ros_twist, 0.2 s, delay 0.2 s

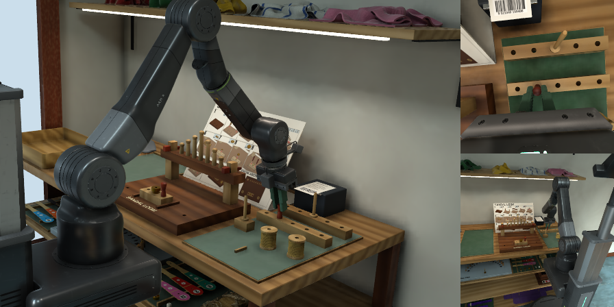R 615 -68 73, 26 0 -97, -1 -100 0, 16. Base. Camera -524 -1056 626, 66 70 -26, 73 -68 5

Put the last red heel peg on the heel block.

twist: {linear: {x: -0.019, y: 0.031, z: 0.096}, angular: {x: 0.00, y: 0.00, z: 0.00}}
gripper: {position: 0.000}
cmd_vel: {linear: {x: 0.000, y: 0.000}, angular: {z: 0.00}}
